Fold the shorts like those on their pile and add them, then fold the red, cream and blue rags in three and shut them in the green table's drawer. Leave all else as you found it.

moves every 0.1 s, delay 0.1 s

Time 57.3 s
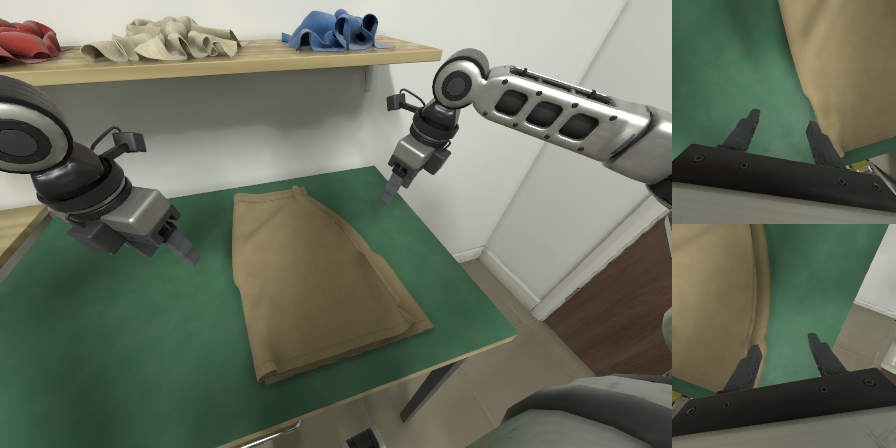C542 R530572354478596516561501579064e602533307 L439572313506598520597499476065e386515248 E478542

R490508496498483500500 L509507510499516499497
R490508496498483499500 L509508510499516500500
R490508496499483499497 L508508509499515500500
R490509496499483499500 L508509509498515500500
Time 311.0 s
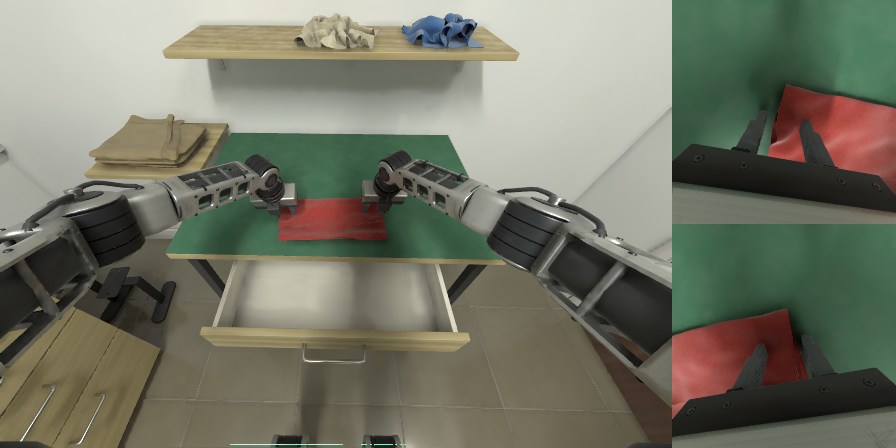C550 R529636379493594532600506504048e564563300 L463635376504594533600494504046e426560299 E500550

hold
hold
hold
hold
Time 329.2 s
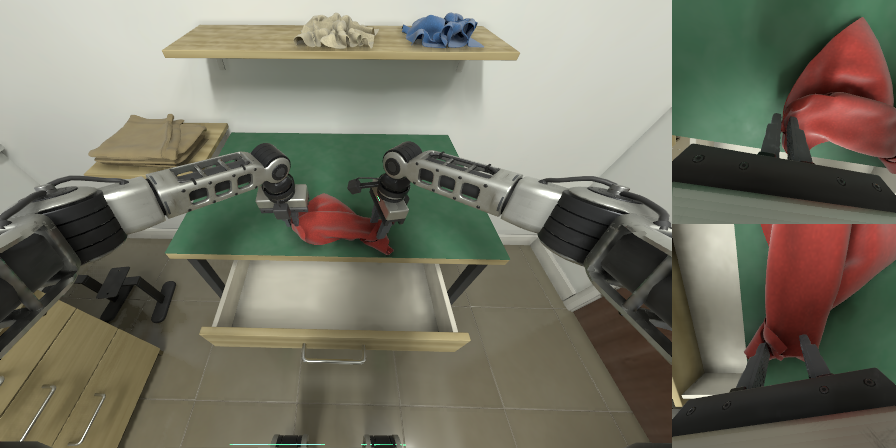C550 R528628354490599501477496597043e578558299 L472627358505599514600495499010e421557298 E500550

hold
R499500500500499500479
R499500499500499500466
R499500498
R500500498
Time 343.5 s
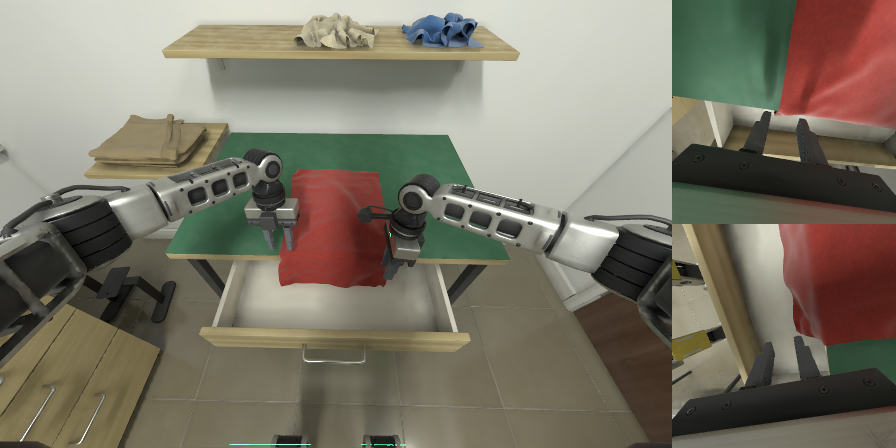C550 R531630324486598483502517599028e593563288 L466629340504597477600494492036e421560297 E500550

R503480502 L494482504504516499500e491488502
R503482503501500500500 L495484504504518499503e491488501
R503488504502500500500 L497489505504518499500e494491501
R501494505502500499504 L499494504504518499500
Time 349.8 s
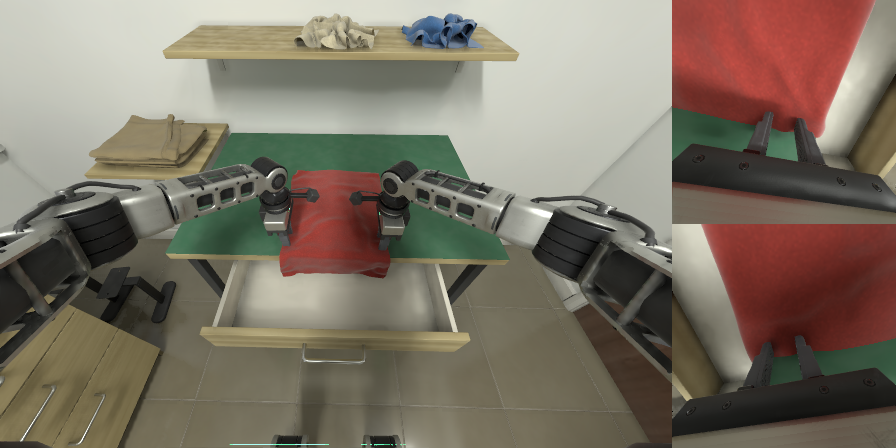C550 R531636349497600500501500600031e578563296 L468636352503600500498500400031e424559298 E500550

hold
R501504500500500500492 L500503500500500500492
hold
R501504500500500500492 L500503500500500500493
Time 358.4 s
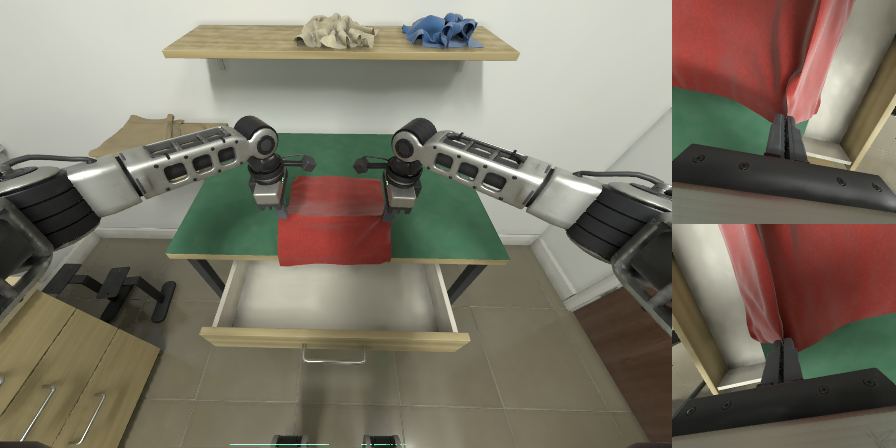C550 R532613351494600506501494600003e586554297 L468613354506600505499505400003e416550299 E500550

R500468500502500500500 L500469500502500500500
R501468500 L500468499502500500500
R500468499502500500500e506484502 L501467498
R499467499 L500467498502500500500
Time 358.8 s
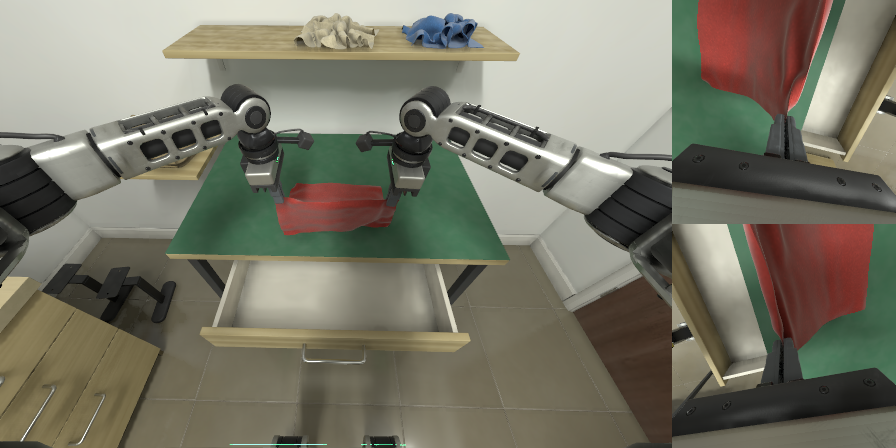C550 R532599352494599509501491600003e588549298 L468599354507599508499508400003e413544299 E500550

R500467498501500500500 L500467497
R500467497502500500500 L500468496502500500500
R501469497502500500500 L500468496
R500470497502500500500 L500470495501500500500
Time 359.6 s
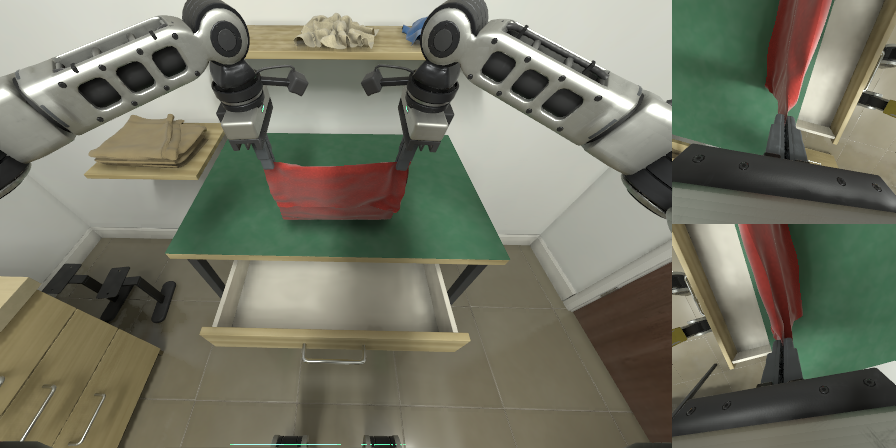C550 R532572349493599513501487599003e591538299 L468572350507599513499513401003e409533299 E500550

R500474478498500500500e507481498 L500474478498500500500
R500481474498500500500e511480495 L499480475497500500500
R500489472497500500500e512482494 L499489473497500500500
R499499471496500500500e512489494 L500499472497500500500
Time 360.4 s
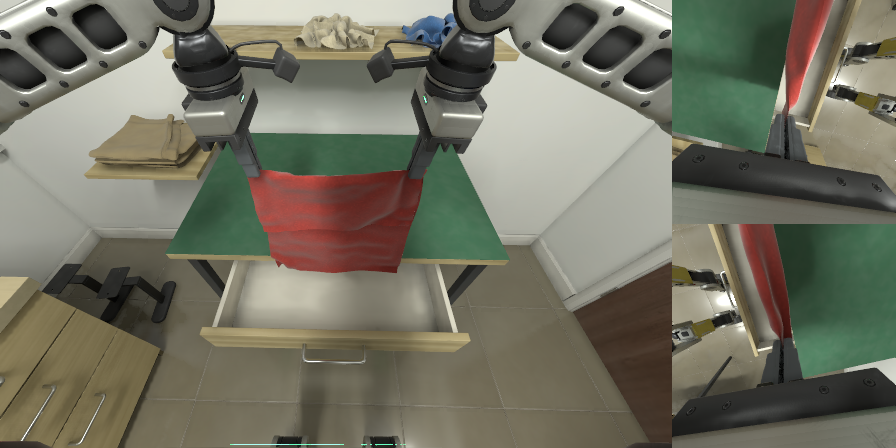C550 R532563327493600507501493600003e598529296 L468563328507600506499506400003e402529295 E500550

R500516471495500500500 L500517471496500500500
R500518475496500500500 L500518475496500500500
R500520478497500500500 L500519478496501500500
R500523481497500500500 L499522481497500500500
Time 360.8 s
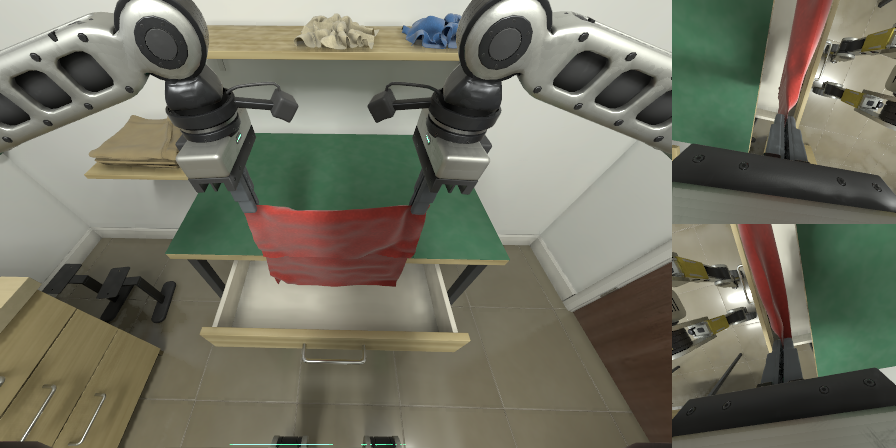C550 R531570315493600500501500600003e601533293 L468570316507600500499500400003e399533292 E500550

R499525482497500500500 L499526483498500500500
R499526485 L500527485498500500500
R500526488498500500500 L500526487498500500500
R500521491 L500520491498500500500
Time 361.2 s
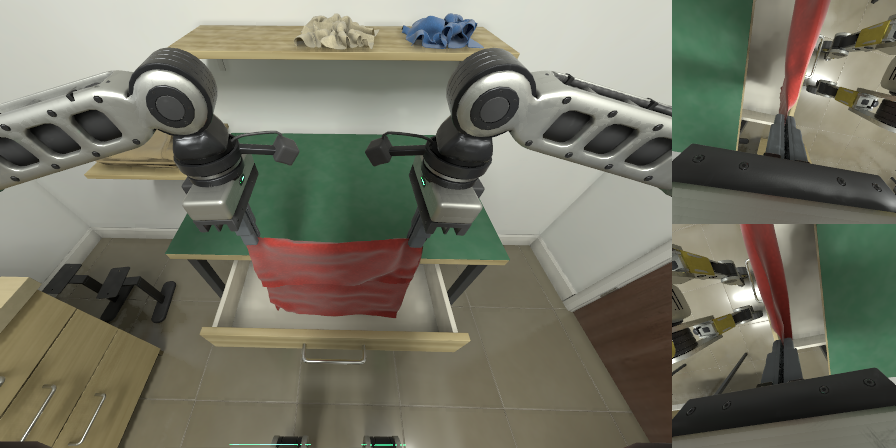C550 R531580308494600497501503600003e603538291 L468580308507600496499496400003e396538289 E500550

R500514495 L500514495
R500507498 L500507498
R500502499499500500500
hold
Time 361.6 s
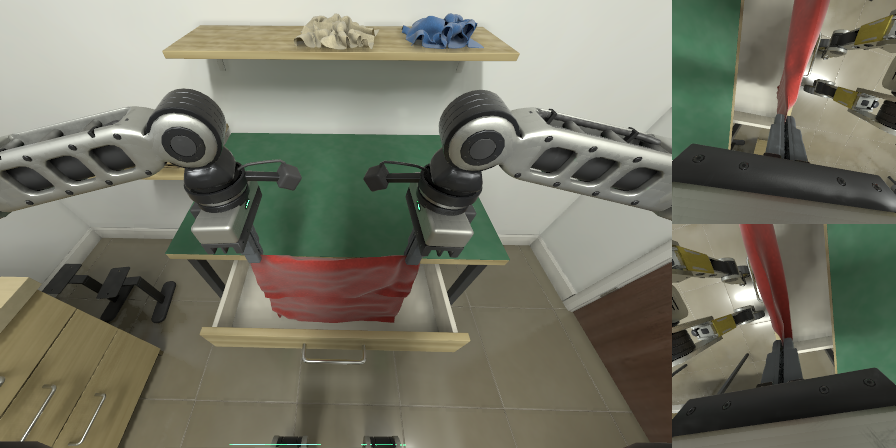C550 R531587305493600495501505600003e604541290 L468587306507600495499495400003e396541288 E500550

hold
R500500500 L500500500
hold
hold
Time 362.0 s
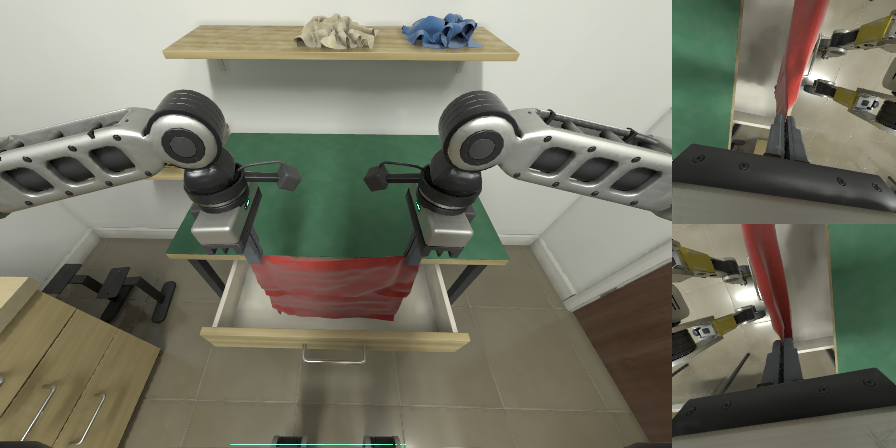C550 R531587305493600495501505600003e604541290 L468587306507600495499495400003e396541288 E500550

hold
hold
hold
hold
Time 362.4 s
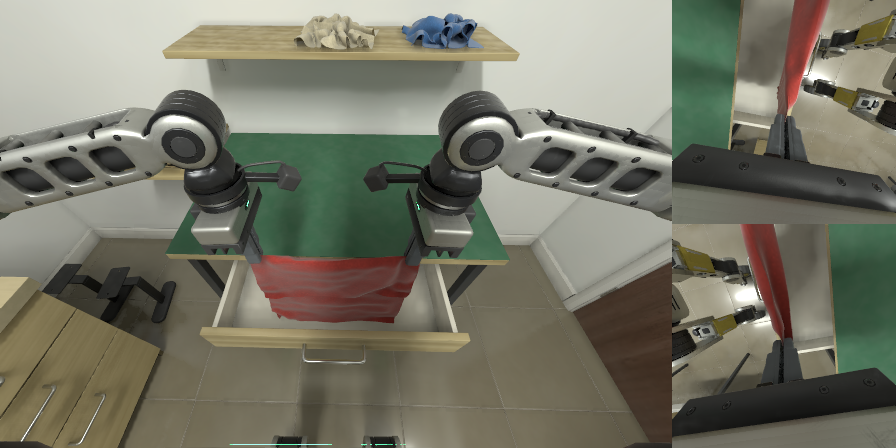C550 R531587305493600495501505600003e604541290 L468587306507600495499495400003e396541288 E500550

R500504498 L500504498
R500508496 L500508496
R500514494 L500514493
R500518493 L500518493
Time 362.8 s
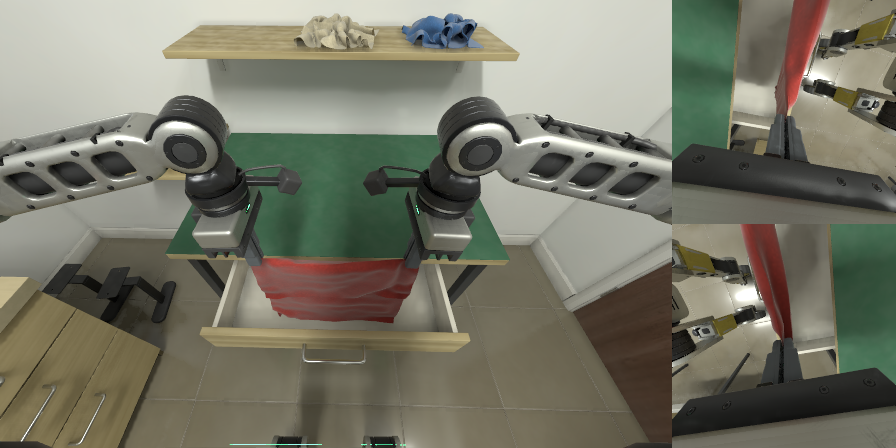C550 R531589304493600495501506600003e604542289 L468589305507600495499495400003e395542287 E500550

R500521494500500501500 L499521494
R500521498e503506496 L499521497
R500520503501500500500 L500519503
R500517509502500500500 L500517509501501500500
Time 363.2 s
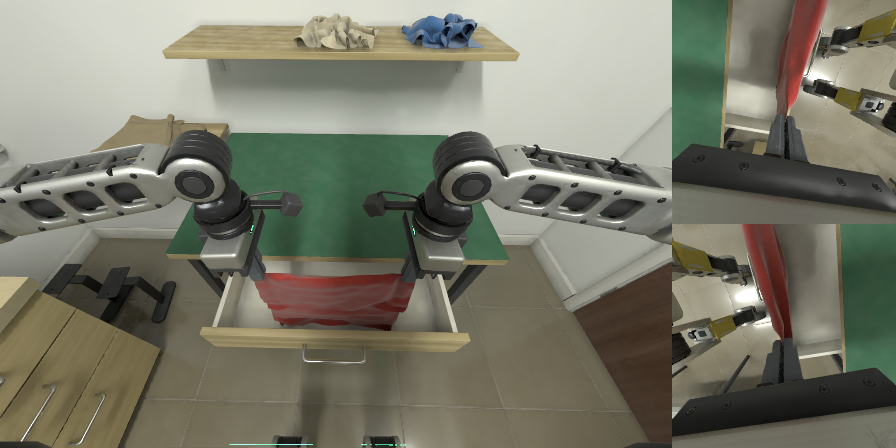C550 R531597302493600494501506600003e605546287 L468597302507600495499495400003e395546286 E500550

R500515515502500500500 L500516515502500500500
R500514520502500500500 L500515520502500500500
R500514524502500500500 L501514524502500499500
R500514526502500500500 L501514525502500499500e506501505
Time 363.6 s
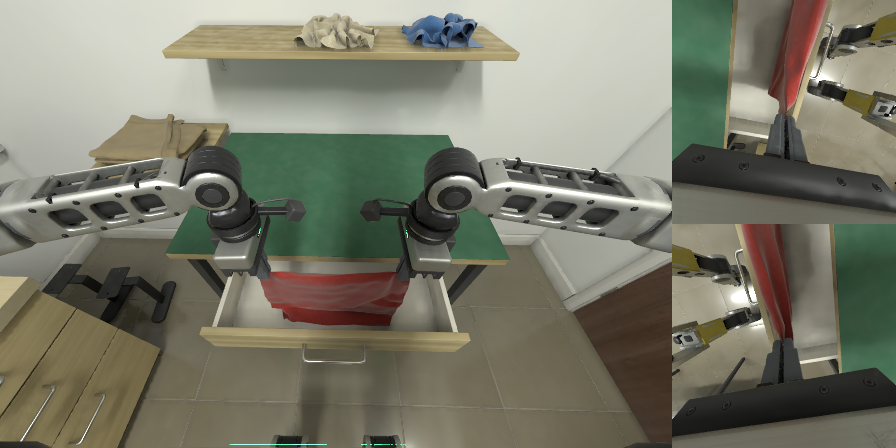C550 R531604308493600497501503600003e604548288 L467604308507600496499497400003e396548286 E500550

R500514524502500500500 L500514524502500500500
R500515521502500500500 L500515522502500500500
R500517519502500500500 L501516519502500500500
R500517518502500500500 L500517518502500500500
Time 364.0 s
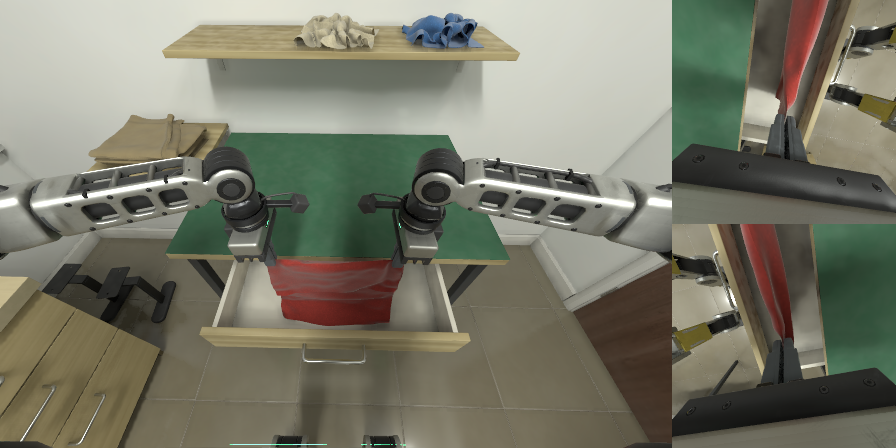C550 R531610318493600500501501600003e601550289 L468610318507600499498499400003e399550288 E500550

R500518517 L500518517502500500500
R500518516501500500500 L500519516
R501519516502500500500 L501519515502500500500
R500519516 L501519515
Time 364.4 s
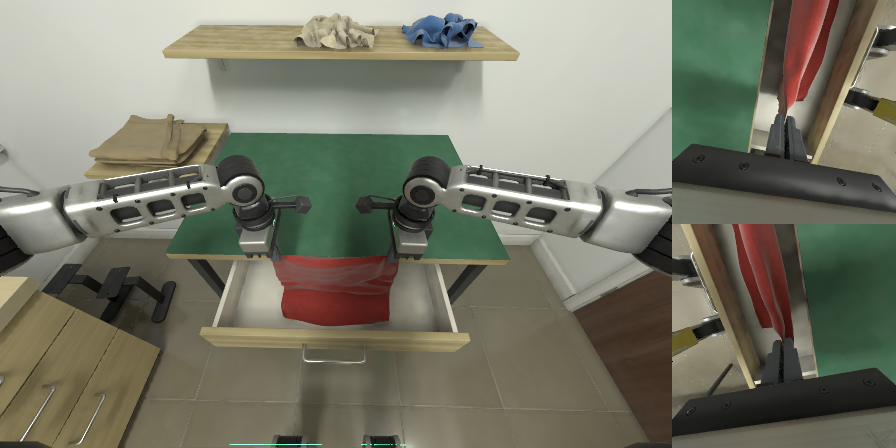C550 R531618325493600501501499600003e598553290 L468618326507600501498501400003e402553289 E500550

R500519515 L500519515
R500519514501500500500 L500519515501500500500
R500518513 L500519513
R500517511 L500517511
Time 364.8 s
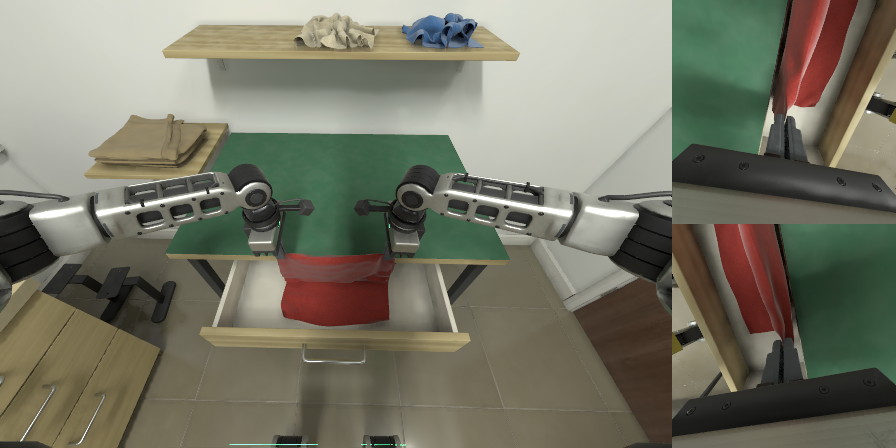C550 R531626331493600503501497600003e594556291 L468626332507600502499502400003e406556291 E500550

R500513508 L500513508
R500509505 L500509505
R500506501 L500506500
R500505496 L500505495
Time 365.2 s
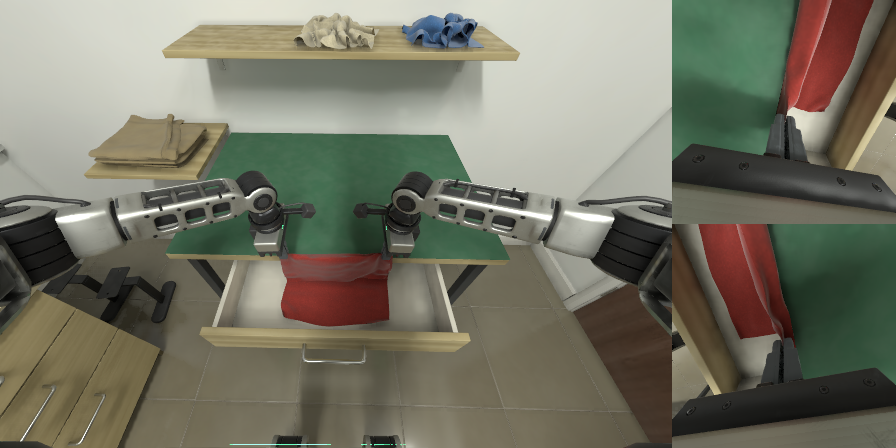C550 R531632335493600503501497600003e591559292 L468632336507600503499503400003e409559291 E500550

R500507491 L500507491499500500500
R500510487499500500500 L500509487
R500512485498500500500 L500511485498500500500
R500512484498500500500e502503497 L499513484498500500500
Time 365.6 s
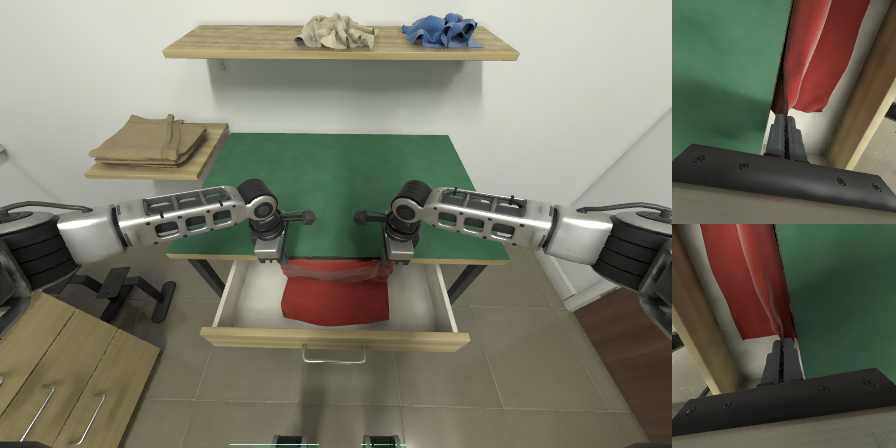C550 R531635332493600503501497600003e592560291 L468635332507600502498502400003e408560290 E500550

R500513484498500500500 L499514484498500500500
R500513484498500501500 L500513484498500500500
R500514484497500501500 L500514484497500500500
R500514485497500500500 L500514485497500500500
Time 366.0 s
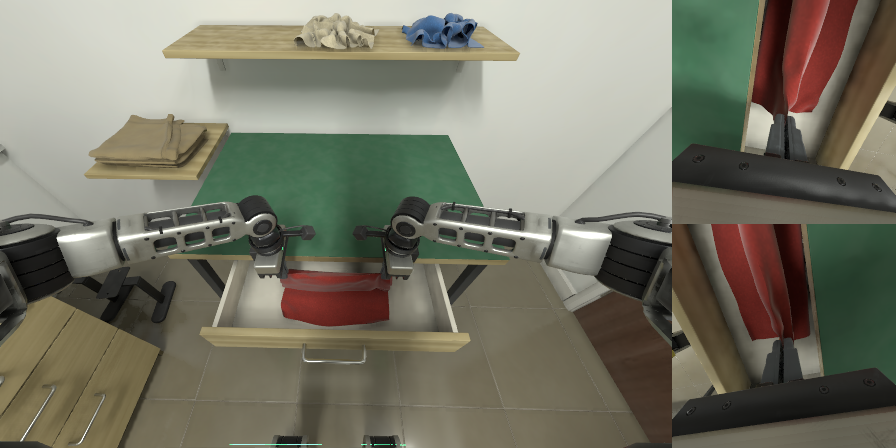C550 R531640325493600500501500600003e593562289 L468640326507600499498499400003e407563288 E500550

R500515485497500500500 L500515485497500500500
R499515485497500500500 L500514485498500500500
R500515485497500500500 L500514485498500500500e500504497
R500515486498500500500 L500515485497500500500
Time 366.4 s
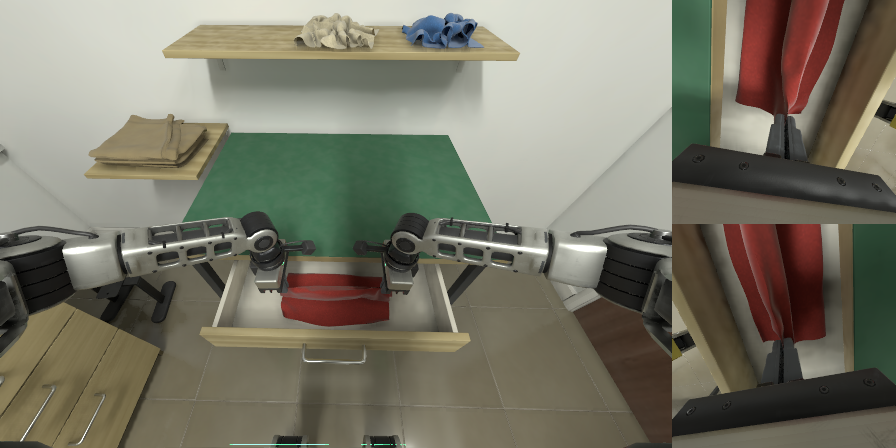C550 R531647318493600495501505600003e593565287 L468647319507600495498495400003e407566286 E500550

R500515485498500500500 L500515485497500500500
R500515485497500500500 L500515485497500500500
R500515485494500500500 L499515485495500500500
R499515484492500500500 L499515485493500500500
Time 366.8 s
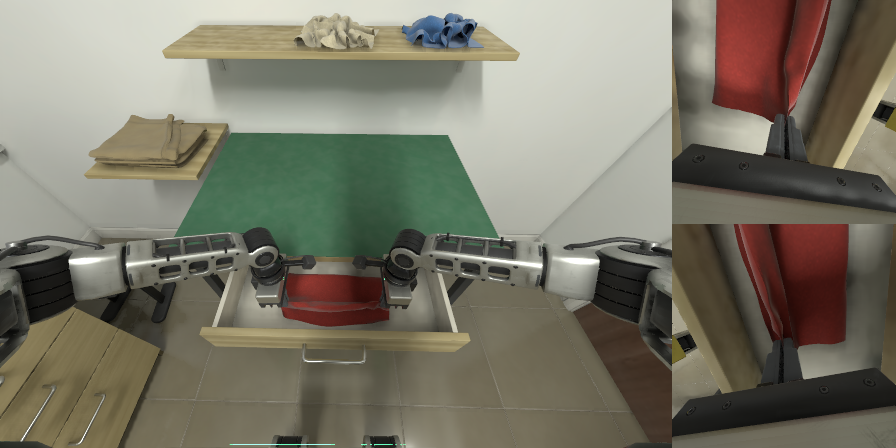C550 R531653312493599492501508600003e593569285 L468653313507599491499491400003e408568284 E500550

R499513485492500500500 L500514485492500500500
R500512486493500500500 L500512486492500500500
R500509490495500500500 L500509490494500500500
R500507493496500500500 L500506493496500500500
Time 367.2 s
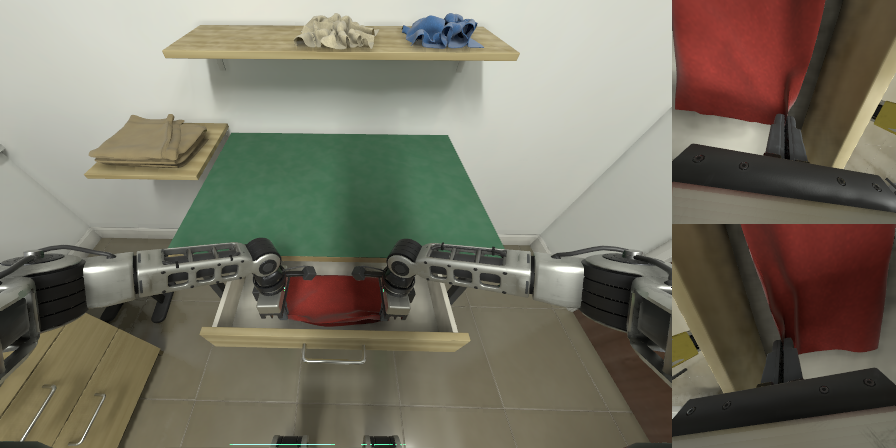C550 R531659306493598481501519598003e590572284 L468659306507598480498480402003e410571283 E500550

hold
L500501499
hold
hold
hold
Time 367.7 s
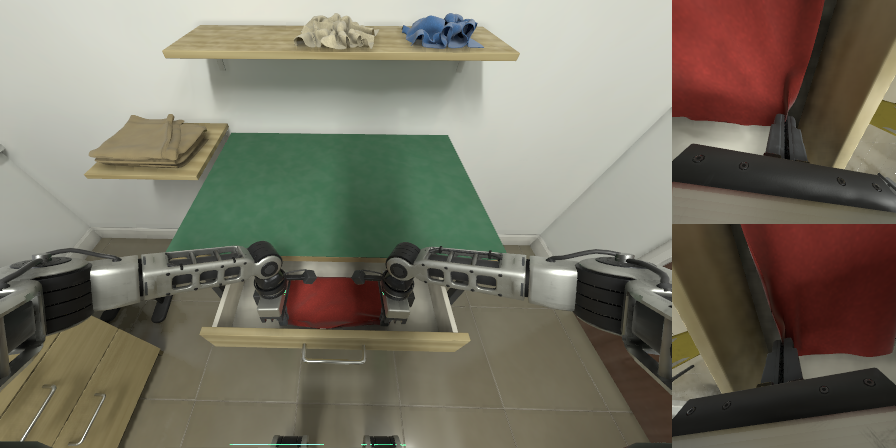C550 R531661304493597478501522597003e589573284 L468661305507597477498477403003e411572283 E500550

hold
R500500500500501500510 L499500501500500501510
R500500500500501500511 L499500502501500501511
R500498499 L499498501
R500496498 L500496498
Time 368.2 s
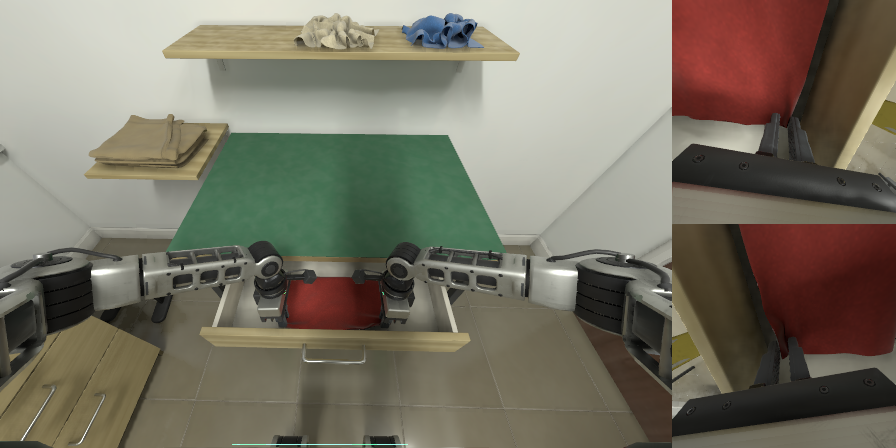C550 R531661304492597478502522597014e589573284 L468661305506597478499478402014e411572283 E500550

R500493497 L500493497
R500491497 L500491496
R500490499 L500490499
R501489501501500500500 L500488502501500499500
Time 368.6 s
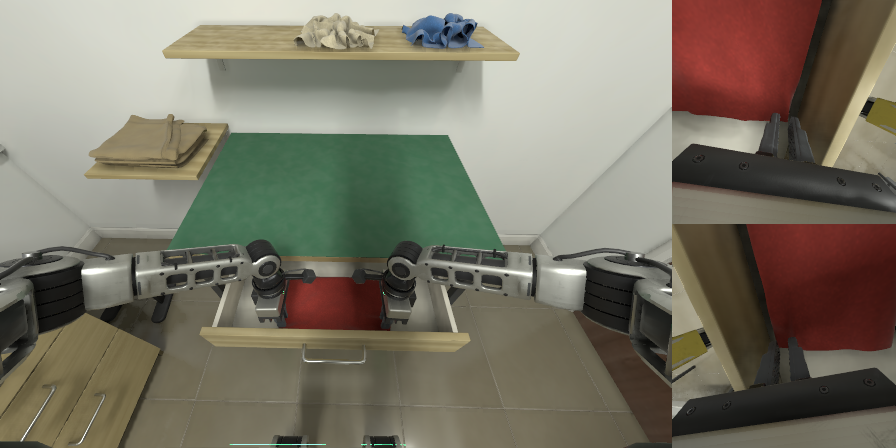C550 R531657303492597478502522598014e591572283 L467657304506597478499478402014e409571283 E500550

R501484503502500500500 L500483504
R501478504502500501500e510487504 L499477505502499499500
R502473505503500501500 L499474505503499499500
R503472504503501501503 L497473503504500499500
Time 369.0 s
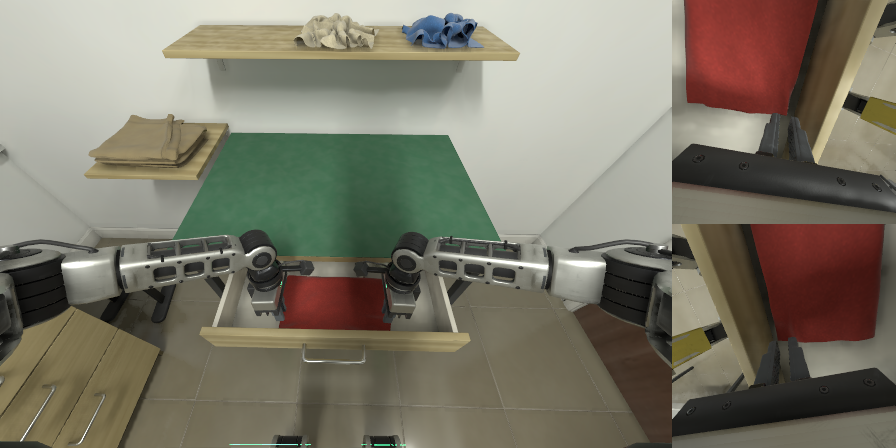C550 R531649305492598481501519598014e594568284 L467649306508598481499481402014e406568283 E500550

R504471503504504500500 L497473500505500498500e484484498
R506471502505506500500 L496474497506500497497
R509472502505507500500 L494476494507500497500
R512473503506508500504 L493479492507500497500
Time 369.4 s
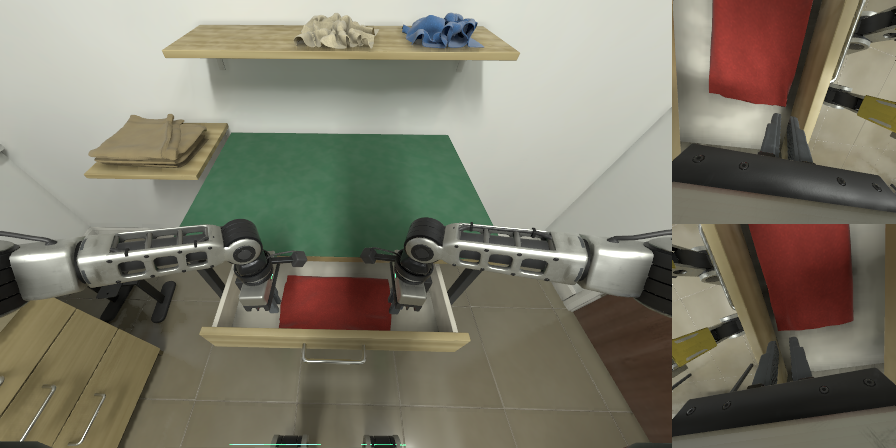C550 R534637306490599488507513599017e600562283 L466638305511599489499489401011e399562282 E500550

R513474502506509500500 L493486490508500498500
R513475503506509500500 L494494488509500498497
R514476504506510500500 L495500484511500498500
R516478505506511500504 L495502482511500498495
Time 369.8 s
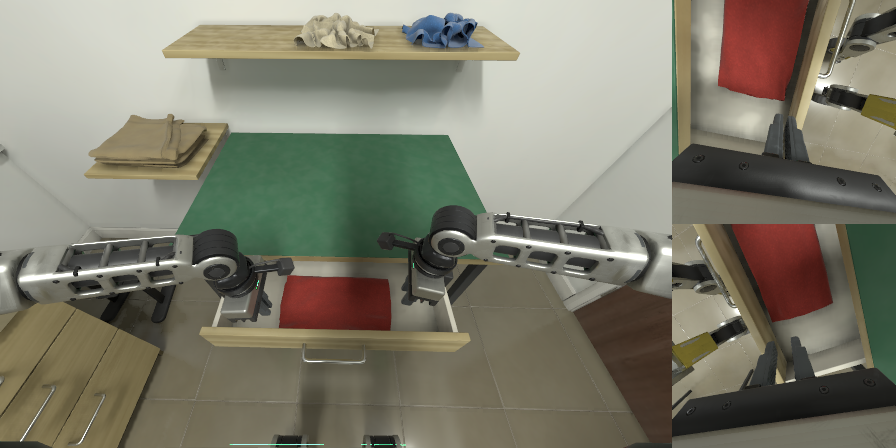C550 R539626307489599499520504598021e608557279 L463633301514599502499502400005e391558275 E500550

R517480506506511500500 L496503480511500498500
R516483506506511500500 L496505479510500498500
R512487505504508500500 L497505482508500498500
R508492503503505499500 L498504488505500499500
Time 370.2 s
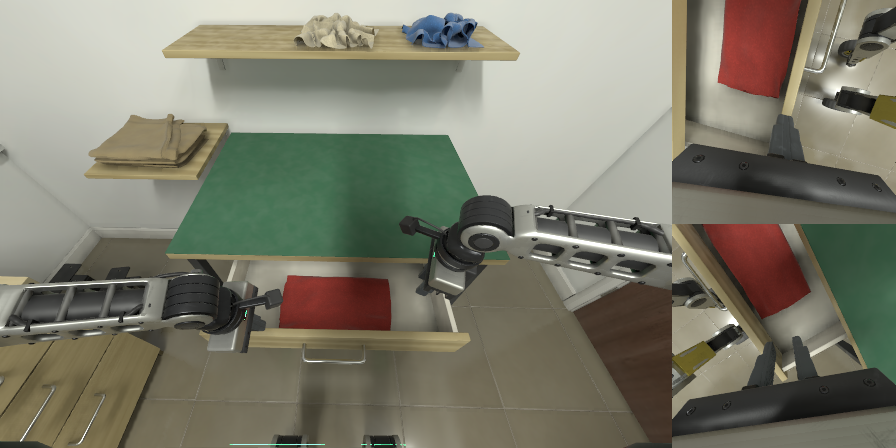C550 R546618309490599509536495593025e615552274 L461634292517597517499517402000e386559267 E500550

R504497502 L500503494
R502499501500501500500 L500501498501500500500
L500500500
R500500500
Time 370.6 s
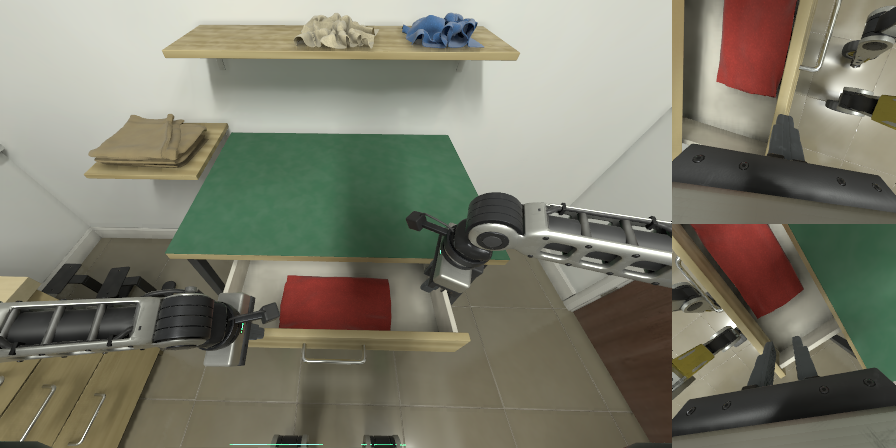C550 R547616310490599511539494592025e616550272 L461635290517596521499521402000e385560263 E500550

L500501500
R500498501501502500500 L500503497501501500500
R502495501502505500504 L500506492502501500500
R503492502502509501500 L500512489505500500500
R504490504503512501505 L500517489507500500500
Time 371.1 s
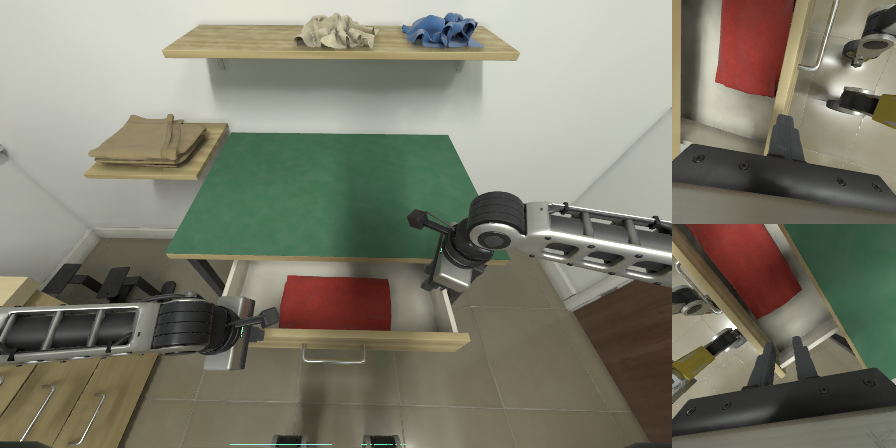C550 R548615310491599513542492590025e617550272 L461637288518596522498522403000e384560262 E500550

R504490504503513501500 L500521492508500500500
R504491504503512502500 L500522497508500499500
R503494503502510502500 L500519499507500499500
R502497502502507501500 L500513500505500500500
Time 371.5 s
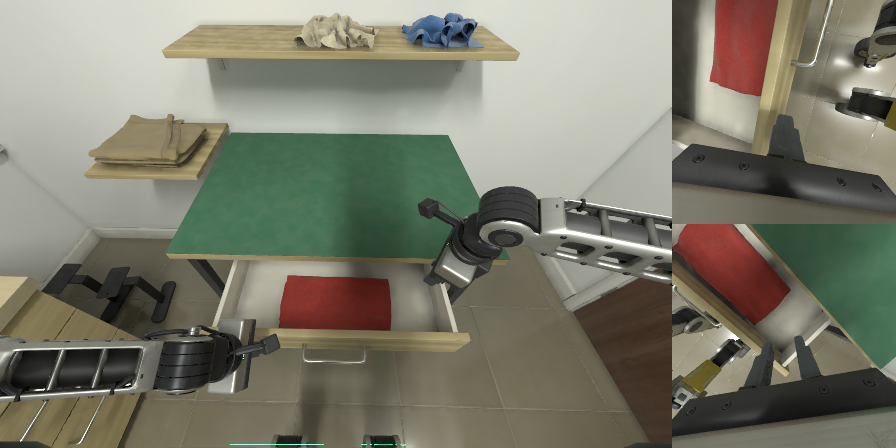C550 R549611312491598518557490581030e618549270 L461645285518593532499533406000e385565258 E500550

R501497502502505500500 L500507504504500500500
R501497501501504500500 L500503509504500500500
R502495502502506501503 L501502515506500500500
R502492504503509501504 L501503521508500500500
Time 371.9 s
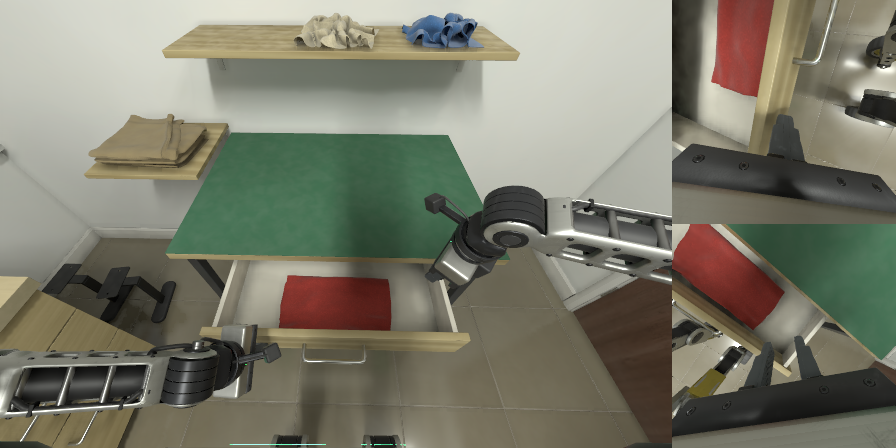C550 R550610313492597521564489576030e619549269 L461649287518590539499539408000e386568256 E500550

R502491505503511501500 L500503525509500500500
R502490506503512501500 L500504530510500500500e506504506
R502489507503513502500 L500504530512500500500
R502489508504513503504 L500504530513500500500
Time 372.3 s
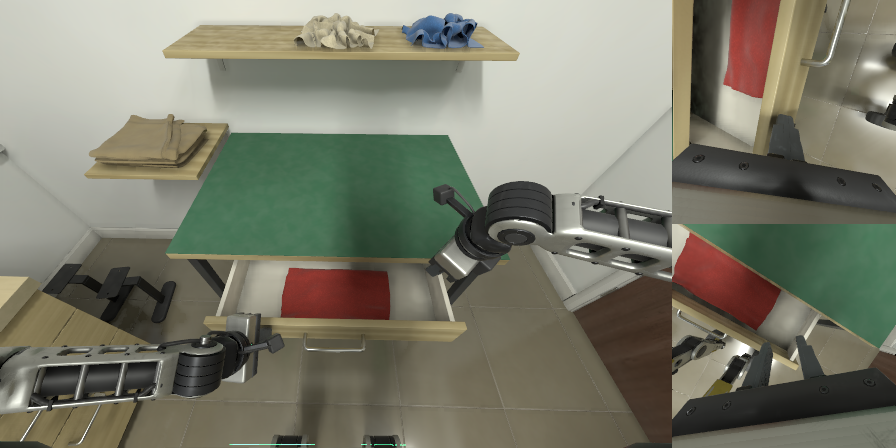C550 R551606315494596527575487564034e619548269 L461650297518585550498551414000e388570258 E500550

R502489509504513503500 L500504529513500499500
R502488511504514503500 L501503529514500499500
R501487512505514503500 L500503528514500500500
R502488512505513503503e499496504 L500503528514500500500
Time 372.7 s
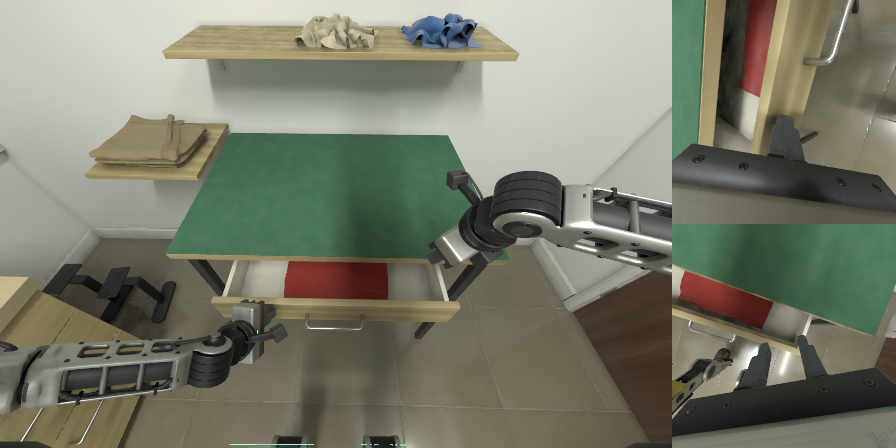C550 R552601318496594533587487547038e619548269 L461651309519573565499567425000e391574257 E500550

R502488511504513504500 L500503528514500500500
R502488511504512504500 L501503528513500500500e512511504
R502488512504511504500 L501503528513500500500e514510505
R503488512504511504500 L501503528512500500500
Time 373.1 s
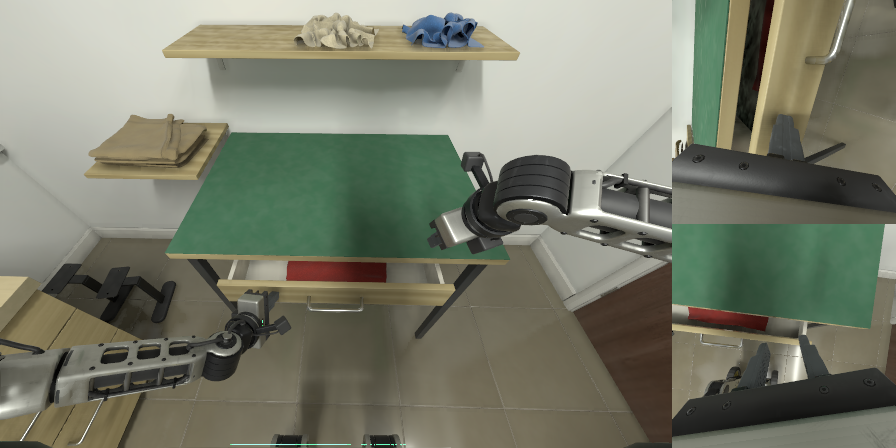C550 R553596323498592540595489529041e619546271 L461652320519559579499580440000e396578258 E500550

R503488512504511504500 L500503528512500499500
R502489512504511504500 L500503527512500499500
R501490512503510504500 L500502527511499500500
R501491512503508504500 L501502527509499500500
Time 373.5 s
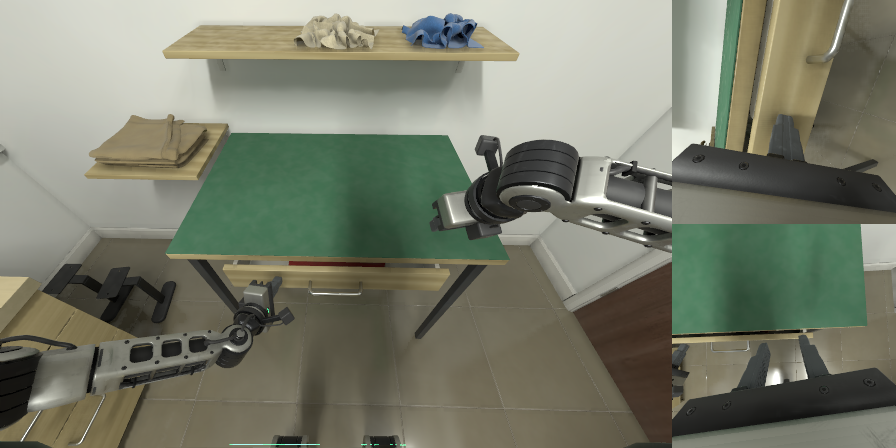C550 R554591328500589545599494512041e618546272 L462653332519543588499590457000e402583259 E500550

R501493510503507503500 L501502526508500500500
R500494509503506503500 L501502523506500500500
R500495507502504502500 L500502517504500500500
R500497505501502501500 L500501512503500500500
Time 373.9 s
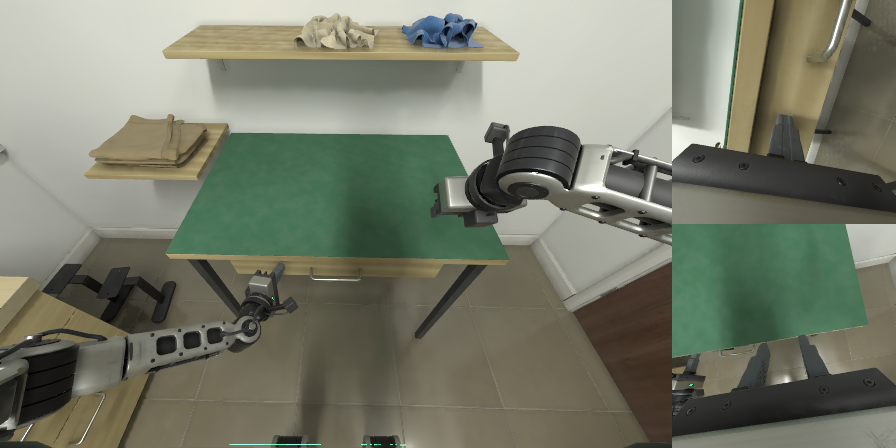C550 R554588332501587549600499501041e617546273 L462654342519531593499595468000e409586262 E500550

R500499502501501501500 L500501506
hold
R500501500500500500500
hold
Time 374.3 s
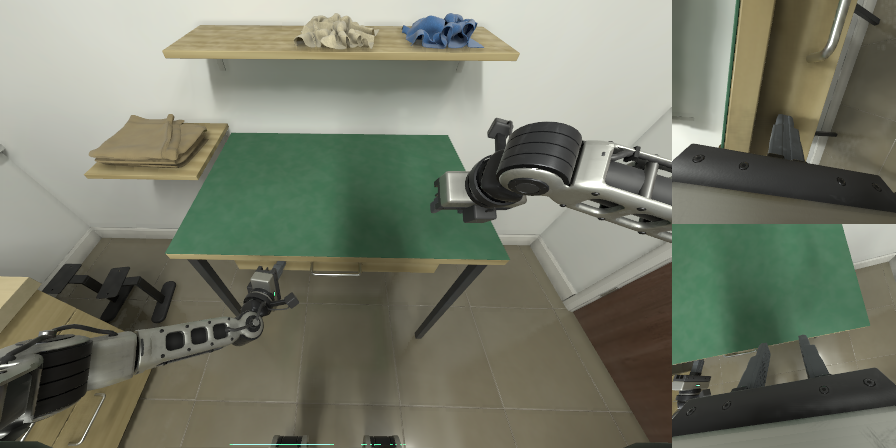C550 R554587334500586550600500499041e617546273 L462654345519529594499596471000e411587263 E500550

L500500499499500500500
L499497494498500500500
L498493486496500499510
L496489475492499498507e476488492
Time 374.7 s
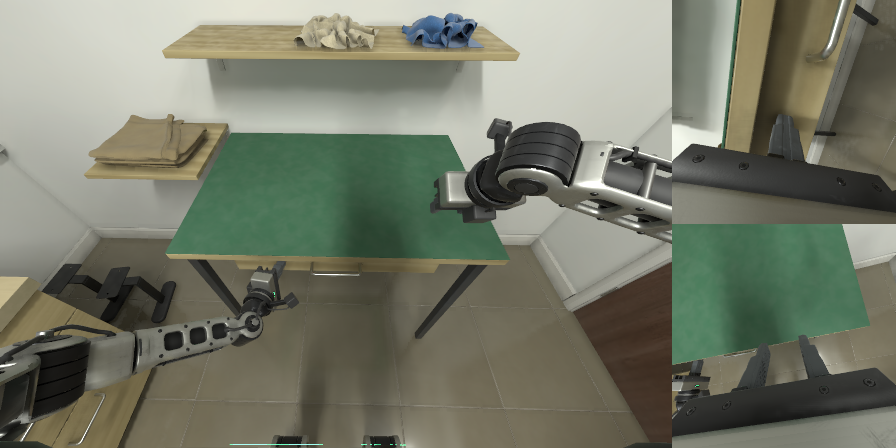C550 R554587334500587550600500499041e617546273 L462654344519530594499595470000e410587263 E500550

L496484468489498498509
L497480470488498497500
L498478475488497496500
L499477483488494493503
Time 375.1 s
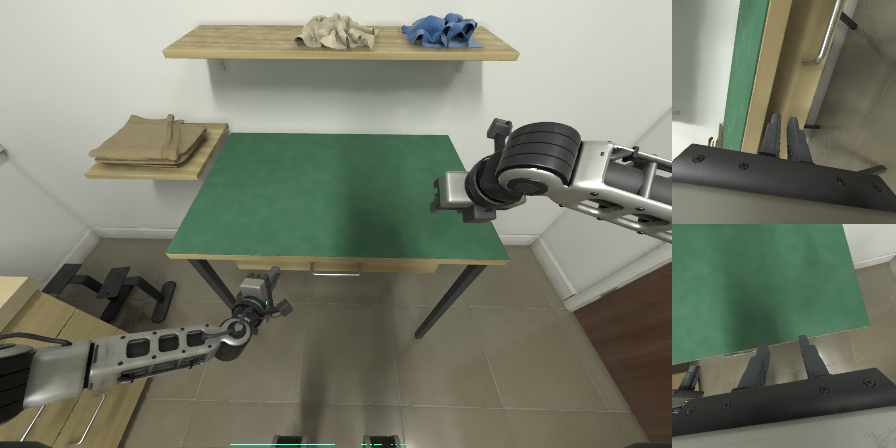C550 R554587334500587550600500499041e617546273 L460647333518542589503590456009e399581259 E500550

L501475488489491490508
L502474490489490489500
L502474490489490489504
L502474493490490489500
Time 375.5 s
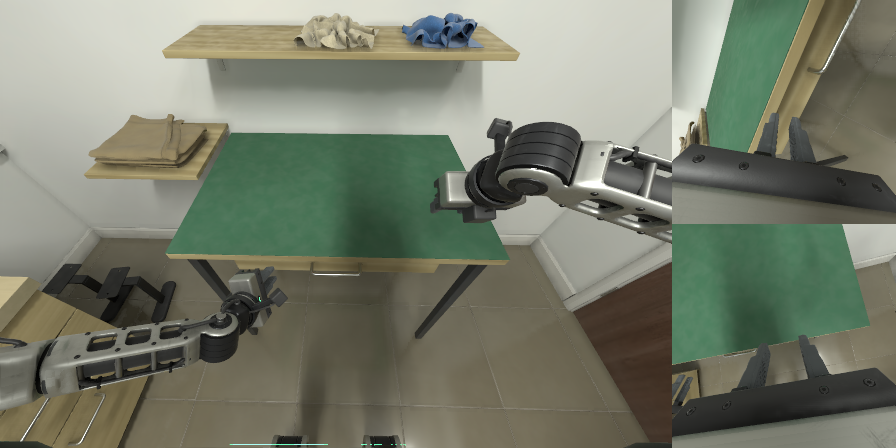C550 R554587334500587550600500499041e617546273 L460637326515555582520580443016e392575257 E500550

L503475494490490489504e494489506
L504475496489490489500
L504476496489490489503
L504477498491488490500
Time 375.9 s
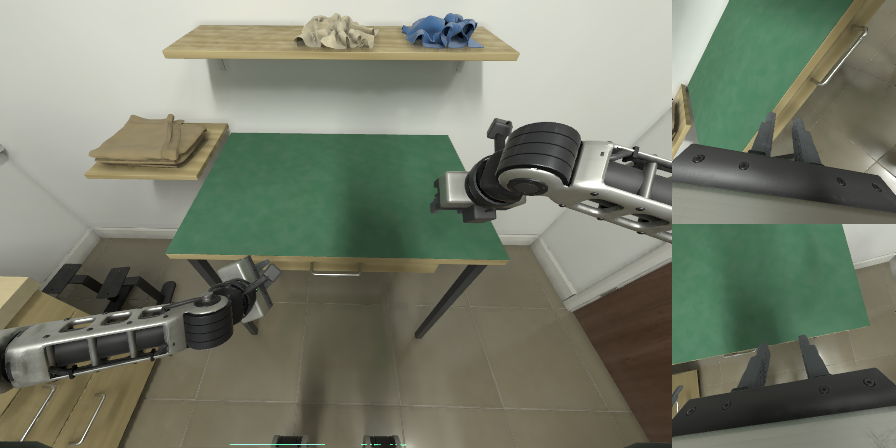C550 R554587334500587550600500499041e617546273 L462626323513565575541565436024e389570259 E500550

L504477500493486490500
L506477501494486490500
L506478502495485491504
L507478503495485491500
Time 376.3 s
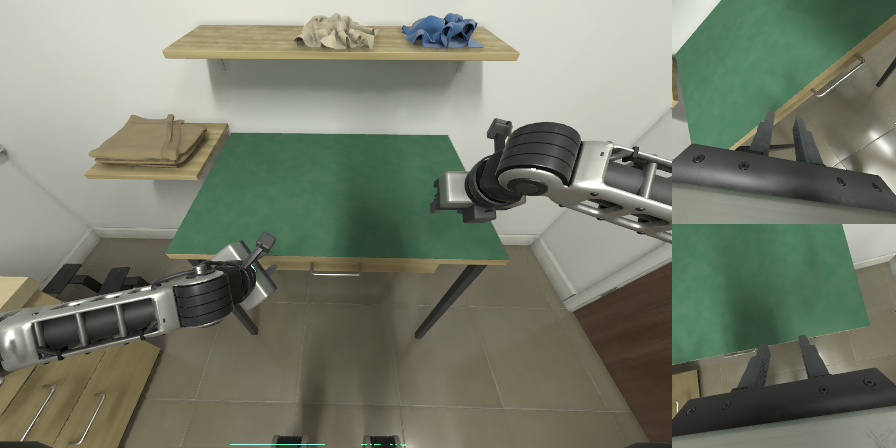C550 R554587334500587550600500499041e617546273 L464616323510572569562550439027e390570262 E500550

L508478503494485491500
L508479504494485491500
L509479505495485491504
L510480506495485491500
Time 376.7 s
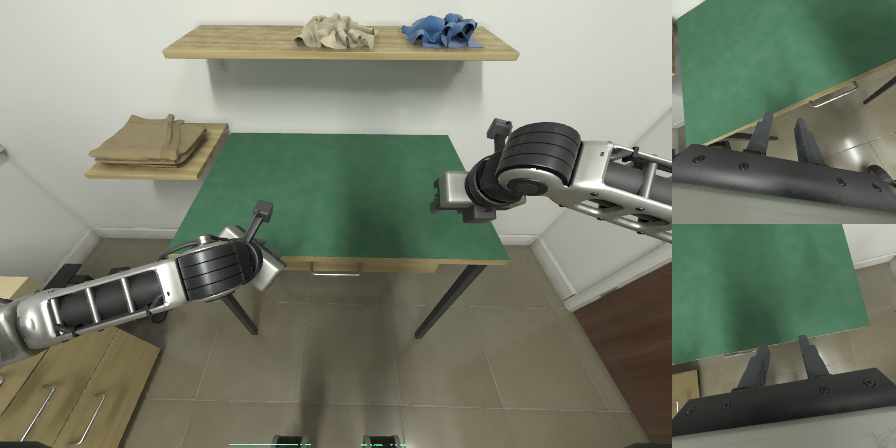C550 R554587334500587550600500499041e617546273 L467607324505576564580536452031e396573267 E500550

L511480507495485491500
L512480508495485491500e523504520
L513481508494485491505
L513481510494485491500
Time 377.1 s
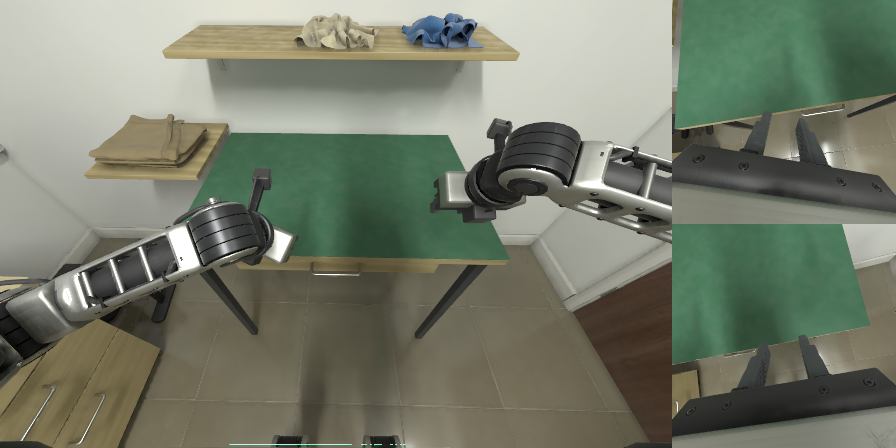C550 R554587334500587550600500499041e617546273 L471598327502581559593521469035e405576274 E500550

L513481511495485491500
L513483511495486492500
L513485511496488493500
L510489508497491494500
